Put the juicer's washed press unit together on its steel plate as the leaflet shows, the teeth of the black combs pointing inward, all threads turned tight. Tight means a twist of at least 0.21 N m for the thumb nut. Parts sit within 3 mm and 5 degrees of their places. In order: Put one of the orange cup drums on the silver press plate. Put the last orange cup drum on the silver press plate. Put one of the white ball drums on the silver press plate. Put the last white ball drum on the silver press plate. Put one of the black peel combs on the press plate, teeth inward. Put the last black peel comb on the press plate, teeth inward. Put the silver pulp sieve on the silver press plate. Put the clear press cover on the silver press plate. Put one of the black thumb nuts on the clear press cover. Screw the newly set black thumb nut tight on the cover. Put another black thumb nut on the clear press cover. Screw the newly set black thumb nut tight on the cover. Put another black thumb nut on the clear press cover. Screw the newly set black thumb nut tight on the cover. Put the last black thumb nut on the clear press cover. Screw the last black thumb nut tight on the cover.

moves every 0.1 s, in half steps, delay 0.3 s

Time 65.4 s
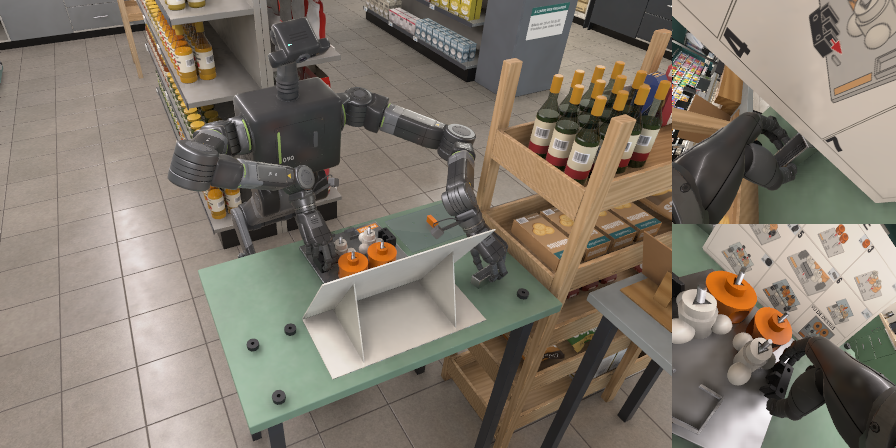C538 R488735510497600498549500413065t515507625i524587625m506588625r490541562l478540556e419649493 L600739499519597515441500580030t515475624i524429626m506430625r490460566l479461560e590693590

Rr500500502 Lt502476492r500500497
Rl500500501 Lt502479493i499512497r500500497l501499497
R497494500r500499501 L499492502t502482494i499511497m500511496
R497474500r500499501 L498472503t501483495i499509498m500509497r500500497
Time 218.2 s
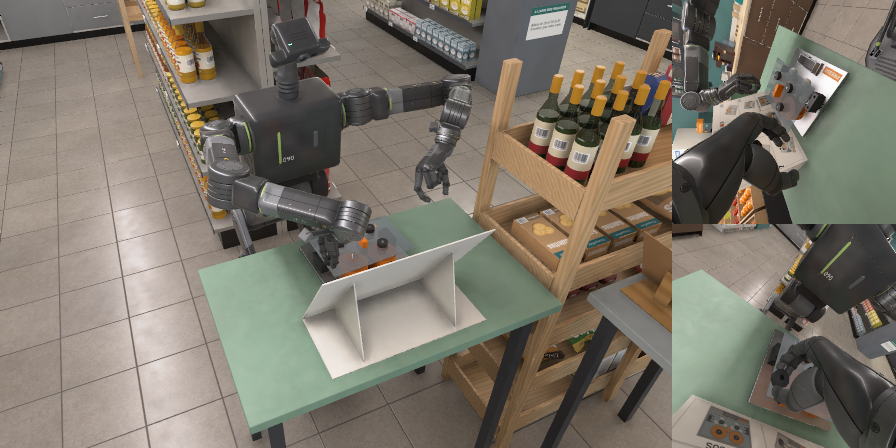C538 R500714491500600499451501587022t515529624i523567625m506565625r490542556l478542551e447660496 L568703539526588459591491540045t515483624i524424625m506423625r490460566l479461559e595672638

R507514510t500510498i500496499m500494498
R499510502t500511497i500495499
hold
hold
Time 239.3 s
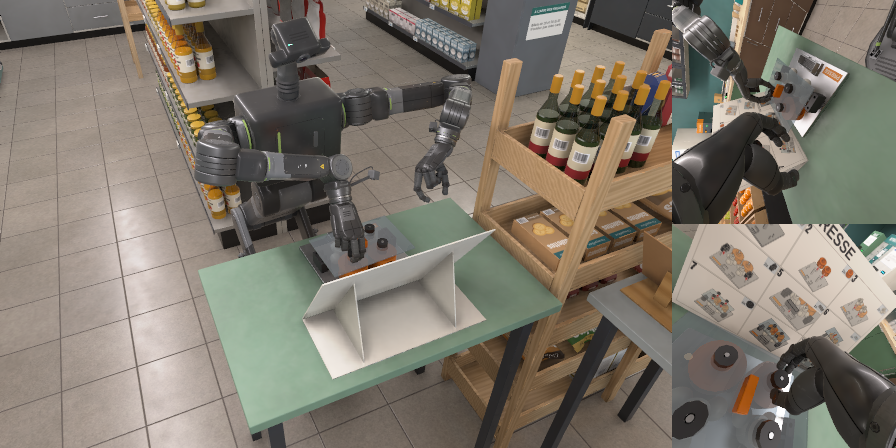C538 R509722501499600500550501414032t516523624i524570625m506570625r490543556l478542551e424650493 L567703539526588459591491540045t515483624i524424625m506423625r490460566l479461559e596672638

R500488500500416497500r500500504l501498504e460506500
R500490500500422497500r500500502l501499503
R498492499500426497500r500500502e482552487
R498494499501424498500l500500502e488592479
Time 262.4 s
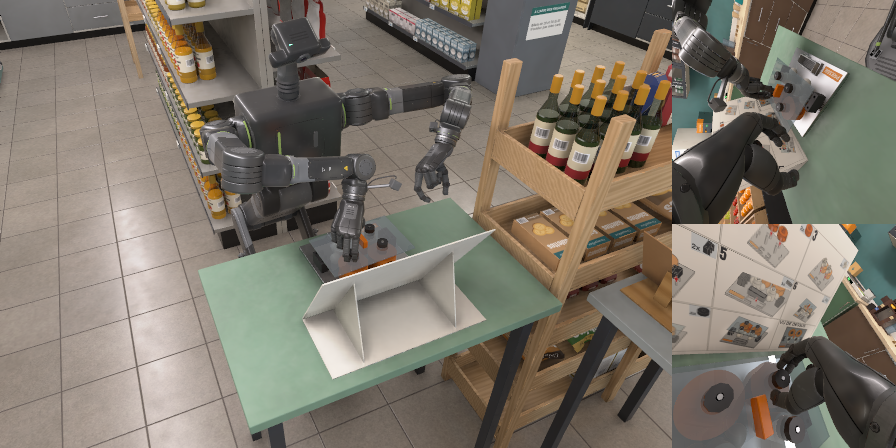C538 R510721501500600500475500403033t515523625i524571626m506572625r490541566l479539559e445655497 L568703539526588459591491540045t515483624i524424625m506423625r490460566l479461559e596672638

R431450486480422493500e360462484
R419456485482410491500
R417456484485406494500m500501500
R417458484489406502500
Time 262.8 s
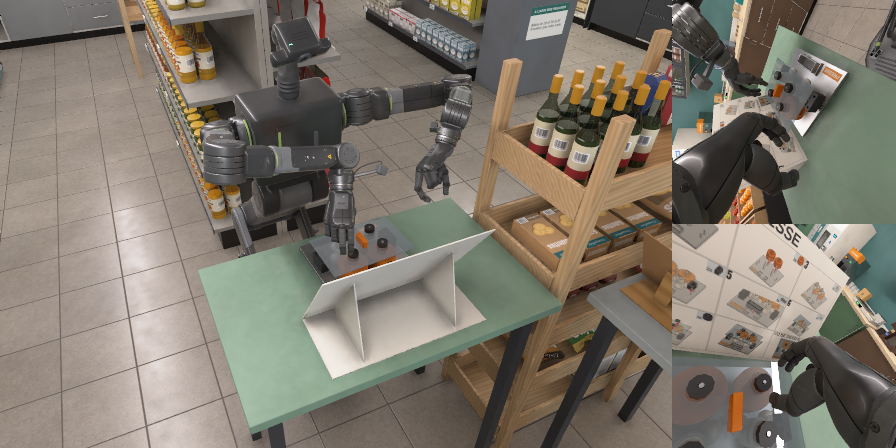C538 R502712499504600492508491401044t515517625i524577626m506576625r490541566l478539560e429647494 L568703539526588459591492540045t515483624i524424625m506423625r490460566l479461559e596672638

R425460484488410509500e316528541
R432462485489416512500
R446478490490434510500
R464502491494458505500
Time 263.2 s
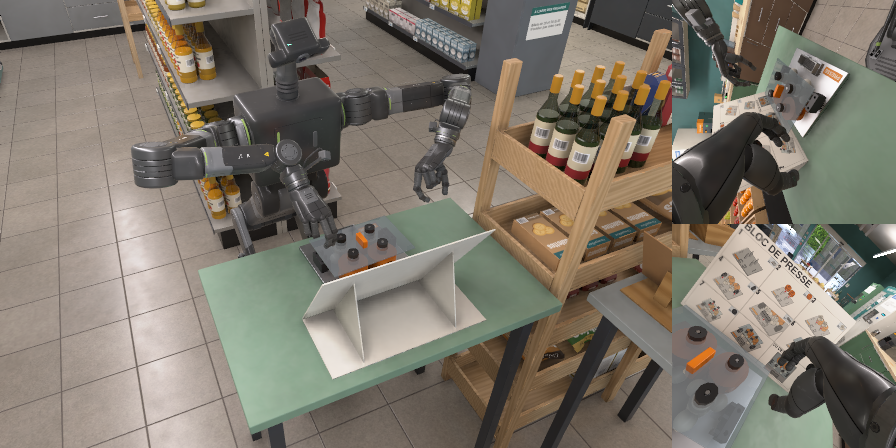C538 R487703495511599488566484427046t515516625i524577626m506577625r490541566l478539560e389651497 L567703539526587459591491540045t515483624i524424625m506423625r490460566l479461559e595672638

R482516494498478503500
hold
hold
hold
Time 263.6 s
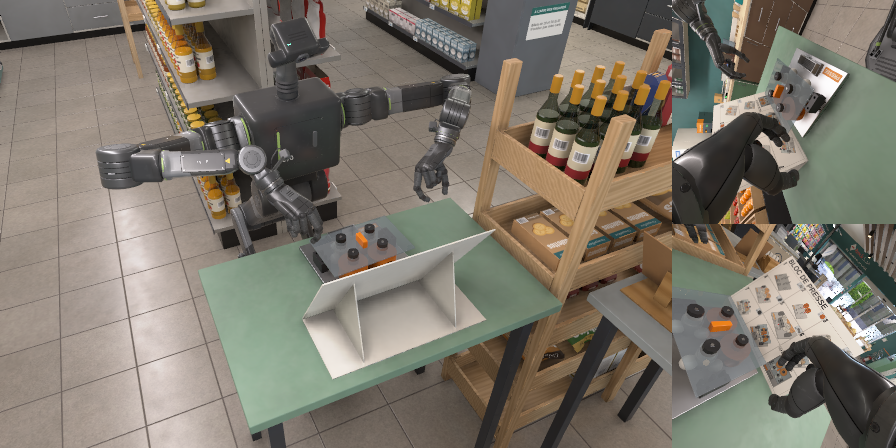C538 R479702493511599487587484454046t515516625i524577626m506577625r490541566l478539560e373656503 L567703539526588459591491540045t515483624i524424625m506423625r490460566l479461559e595672638

R499500502
hold
hold
hold
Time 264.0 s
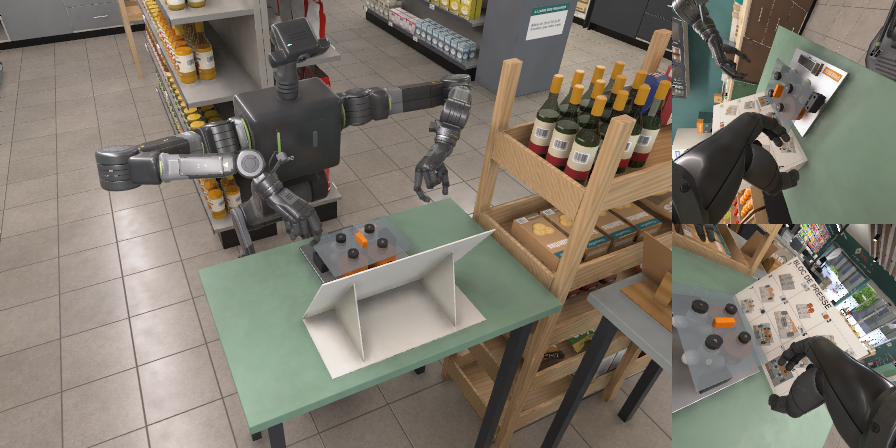C538 R479703493511599487588485454046t515516625i524577626m506577625r490541566l478539560e373657503 L567703539526588459591491540045t515483624i524424625m506423625r490460566l479461559e596672638

hold
hold
hold
hold
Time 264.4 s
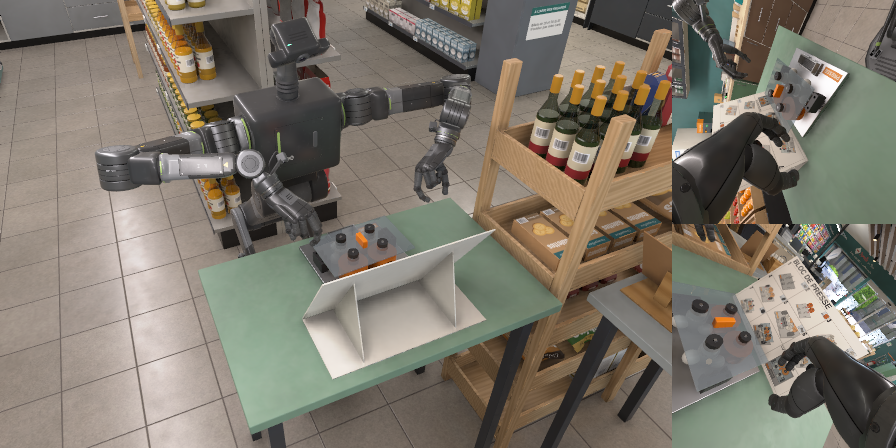C538 R478703493510599487588485454046t515516625i524577626m506577625r490541566l478539560e373657503 L567703539526588459591491540045t515483624i524424625m506423625r490460566l479461559e596672638

done
